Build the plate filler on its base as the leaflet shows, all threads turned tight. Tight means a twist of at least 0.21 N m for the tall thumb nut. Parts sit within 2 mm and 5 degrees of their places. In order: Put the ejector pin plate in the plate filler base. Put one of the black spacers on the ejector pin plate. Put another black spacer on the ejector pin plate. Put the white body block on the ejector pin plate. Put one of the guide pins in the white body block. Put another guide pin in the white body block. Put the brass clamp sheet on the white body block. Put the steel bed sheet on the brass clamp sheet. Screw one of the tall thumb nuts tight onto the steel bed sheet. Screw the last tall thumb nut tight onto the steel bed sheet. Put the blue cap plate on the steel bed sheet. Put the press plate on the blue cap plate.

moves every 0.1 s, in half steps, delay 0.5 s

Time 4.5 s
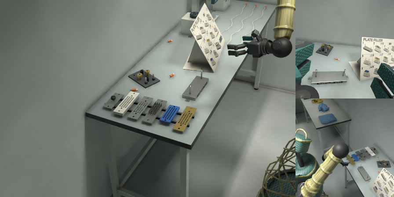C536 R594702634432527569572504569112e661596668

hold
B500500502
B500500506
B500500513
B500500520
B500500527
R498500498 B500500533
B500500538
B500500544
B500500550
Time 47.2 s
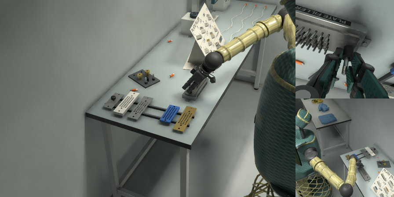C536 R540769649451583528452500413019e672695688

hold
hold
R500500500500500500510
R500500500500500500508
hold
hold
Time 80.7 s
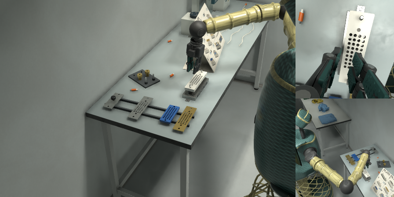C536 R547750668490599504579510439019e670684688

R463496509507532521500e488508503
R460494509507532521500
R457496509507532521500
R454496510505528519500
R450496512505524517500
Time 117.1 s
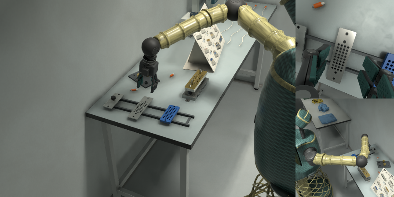C536 R483752629489599507589513456066e599675678

R500510500
hold
hold
R501500498
hold
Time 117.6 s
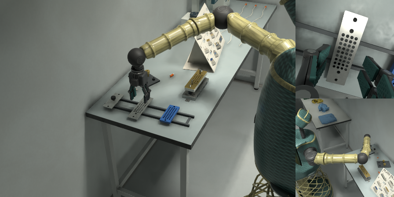C536 R475764625500600500590500457066e584683671

hold
hold
R498514499
R498528499
R500534500e496518499
R500532500e497522500
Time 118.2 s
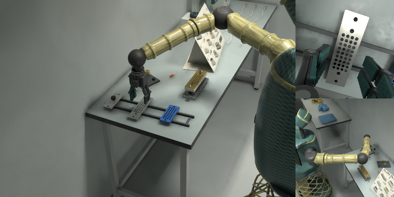C536 R476765625499600501590501457066e584683671

R500530500
R498528499500500500500
R500522497
R500514497
R500506500
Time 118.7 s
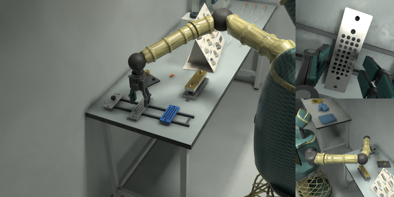C536 R475772625500600501590501457066e583687671

hold
R500500500500500500481
hold
hold
hold
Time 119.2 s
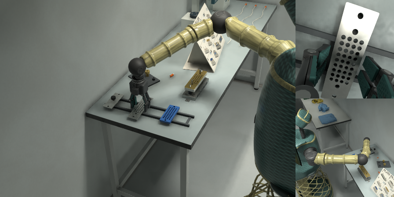C536 R475777625500600501590501457066e582688670

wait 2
R501482498
R501462498e508486503
R506438502e515474507
R513420505e523466510
R530412516e539462518
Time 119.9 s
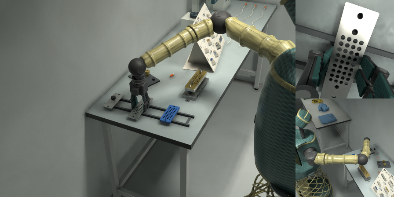C536 R475777625500600500590500457056e582689670

R552420528e560462527
R567432537500502500500e572468531
R578444543e582478534
R587456545498502499500e594484536
R588464546e597490533
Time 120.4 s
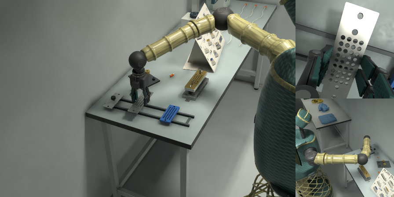C536 R477765625499600501590501457056e585683672

R590472548e599496529
R591478549500502497500e597502525
R593484550
R593486550
R593492550501502498500
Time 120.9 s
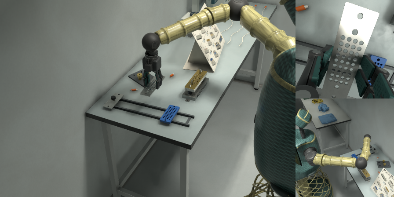C536 R495749635499600500590501455056e606676680

R594498548e604518510
R593504550e606528507
R593510550498502499500
R584518545
R570526537
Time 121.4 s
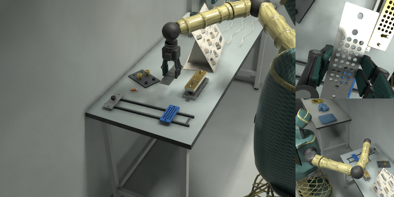C536 R520743649499600500589501454056e634676687

R547532524
R524534511
R509524505
R503514500
R500506497
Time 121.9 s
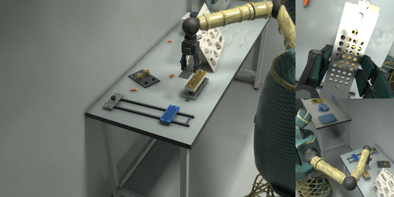C536 R545746662499600500588500453056e662682688

hold
hold
hold
hold
hold
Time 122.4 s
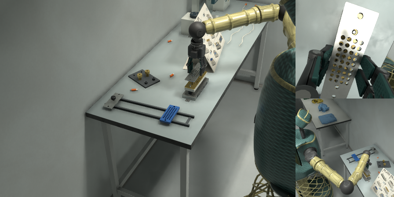C536 R552753666500600500588500453056e670685688

hold
R500496497
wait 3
R500500500
R500504500501502498500
R501508498
R501508498
R501506498
R498504499
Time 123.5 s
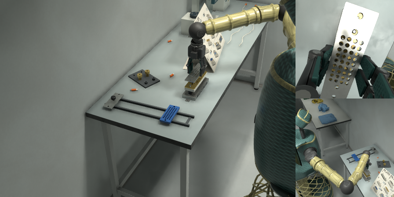C536 R552754666500600500588500453056e669685688

R498504499
R500506497
R501508498
R501510498
R501508498
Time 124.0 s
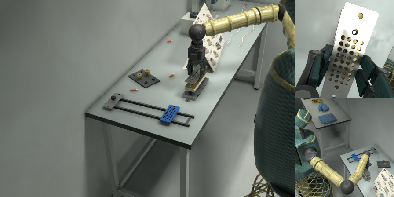C536 R552756666501600500588500452056e669686688

R500506497
R498504499e502510501
R498504499
R500504500
R501506498502500501500
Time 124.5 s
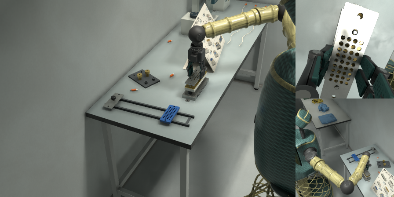C536 R552759666501600500588500452056e669686688

R500506497
R500506497
R498504499
R500504500
hold
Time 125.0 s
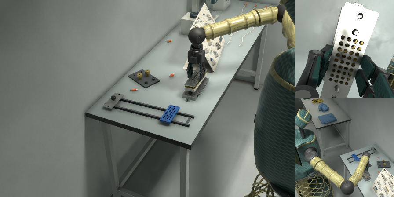C536 R552761666501600500588499452056e669688688

hold
R500498500
hold
R498500499
hold
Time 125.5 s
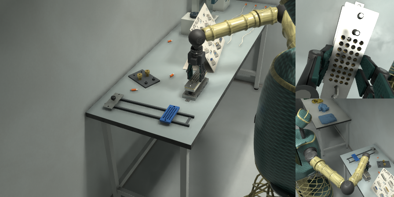C536 R552763666500600501588500452056e668688688

R500500497
hold
R502498497
R503500500
hold
R498498499
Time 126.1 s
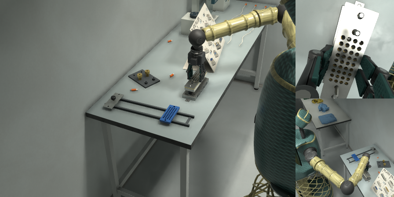C536 R552763666500600500588500452056e669688688

hold
hold
hold
R500500500500500500510
hold
hold
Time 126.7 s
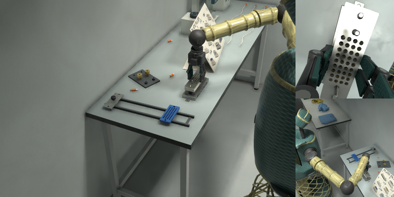C536 R552763666500600501588500452056e669688688

R500500497
R500490497
R500474497
R496452502502498501500
R491436505505496504500
R480436510509492507472
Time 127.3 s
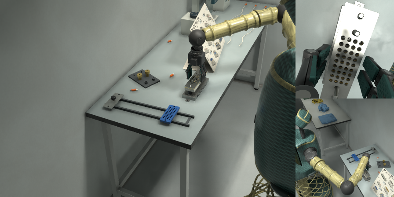C536 R552764666500600501588500452066e669688688

R468448515515486510500
R454462523519482512500
R448472528522480514500e480496502
R447480529525478517500
R447488529526476518500
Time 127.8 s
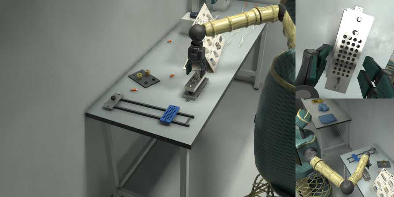C536 R551754667498600502589502454066e669686688

R444492530526476518500
R438494533525478517500
R430496537522480517500
R422496541519482515500e465502503
R417500544511484506500e449500503
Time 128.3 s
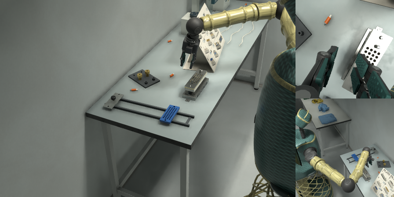C536 R539744673485597518594520471038e665683688

R415506543501486496500e428496502
R419510541493484487500
R430516537486480479500
R440516531486478476500
R445518528486478476500e412498489
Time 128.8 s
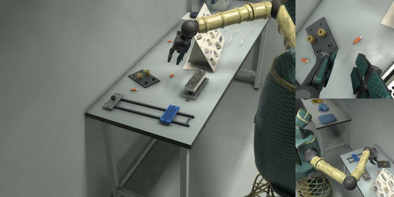C536 R521742683466588533593537496038e658682689

R446522526486478476500e409510487
R448528528484478475500
R450536525486478476500
R456544521489480479500
R466548517492484484500
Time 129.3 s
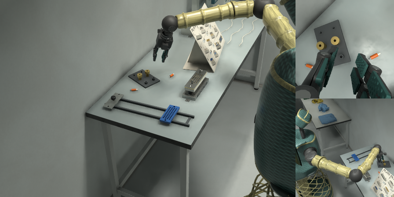C536 R501746694475594521597524510038e635679688

R480546510495490491500
R491538505498496496500e475524493
R498524503
R500512500500500500500
R500502497
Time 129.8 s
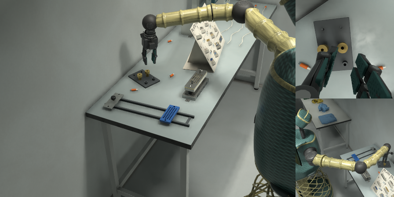C536 R488755702495600504596504528038e609682682

hold
hold
hold
hold
R500510497
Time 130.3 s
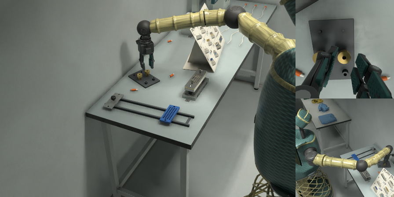C536 R485764704500600500595500532038e602687680

R500524497
R498530499
R500526500
R501520498
R501514498
hold
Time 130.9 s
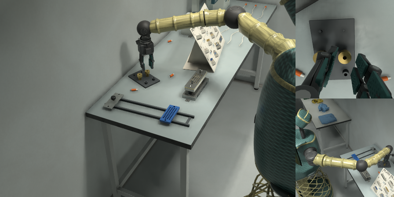C536 R485765703499600500595500532038e601688680

hold
R500498497501500498480
hold
hold
hold
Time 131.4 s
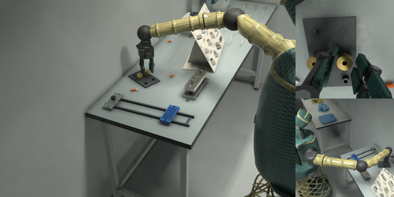C536 R485771703500600500595500532038e601690680

hold
R500498500
hold
hold
R501482498e506500502
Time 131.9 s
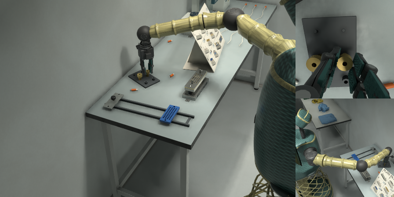C536 R485771703500600501595500532027e600690680

R501466498
R501454498
R500446497
R503440492500496500500
R510436487500492500500e519476505
R528436474500484500500e537474511
R542438459500474500500e552470515
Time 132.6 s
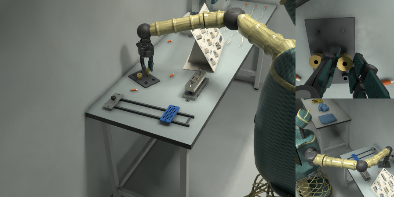C536 R485765703500600501595500532027e601688680

R554448448500468500500e565478518
R557462443498466499500e563486517
R558474442498464499500e562492515
R558480442498464499500
R560482440498464499500
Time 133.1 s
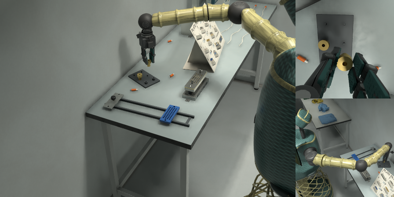C536 R489751699500600501591500541027e606682681

R560484440500464497500
R560488440500464497500e549502508
R559492442498464499500e549510508
R560496443498464499500
R559498442498464499500
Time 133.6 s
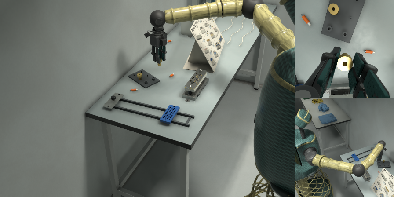C536 R504742684499600501573500568027e623677686

R558500439498464499500
R558502439498464499500e543510503
R558506442498462499500e543514503
R559514444498464499500e542512502
R554520448500468497500e536514503
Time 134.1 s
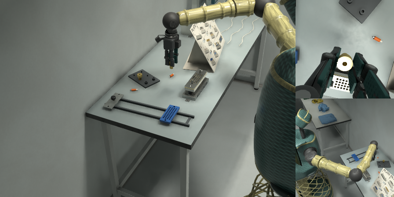C536 R520740669499600502547499588027e638677688

R544526453500472497500e524514501
R530532468498480499500
R516534482498490499500
R506526492
R502516497500498500500
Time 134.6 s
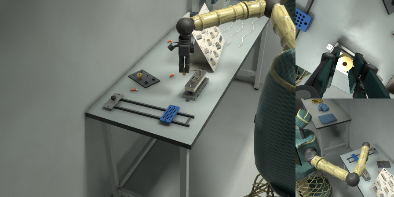C536 R536742653499600501515499599027e650679689

R500506497
hold
hold
hold
R500498500
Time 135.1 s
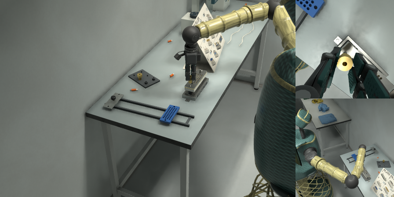C536 R542750647500600501502499600027e654682689

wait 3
R498502499
R500506500
R500508500
R501510498
R501508498
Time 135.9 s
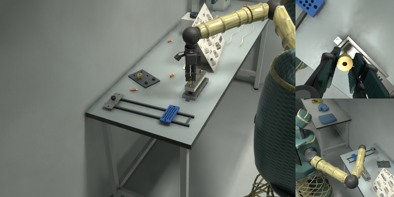C536 R542751648500600501502499600027e654682689

R498506499
R498504499
R500504500
R501504498
hold
